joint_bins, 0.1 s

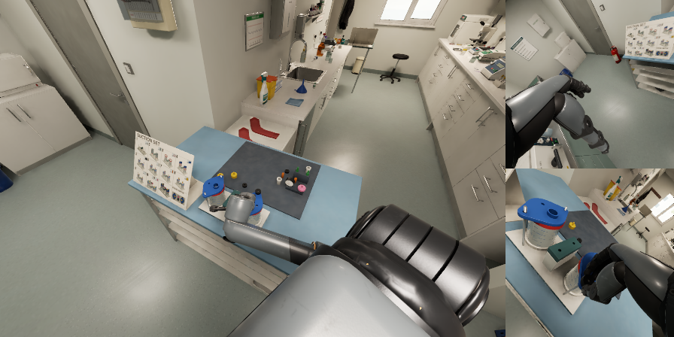R joints -7 26 -29 111 -18 -86 83, 457 -271 167, 0 0 -100, 65 -76 0, 18, tips 14 30 123, 25 63 124, 6 64 124, -14 43 56. L joints -24 71 65 127 90 -97 16, 371 482 600, 0 0 -100, -100 0 0, 96, tips 17 13 122, 29 -106 123, 6 -107 125, -18 -107 121. Torso joints 927. Base. Head -38 45. Camera 114 -49 825, 56 -44 -71, -62 -79 0

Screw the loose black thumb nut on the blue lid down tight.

132 117 132 120 121 114 143 8 129 130 127 128 126 127 128 126 127 128 128 128 128 128 128 128 128 128 128 255 128 128 128 128 128 128 128 128 128 128 128 128 128 128 128 128 128 128
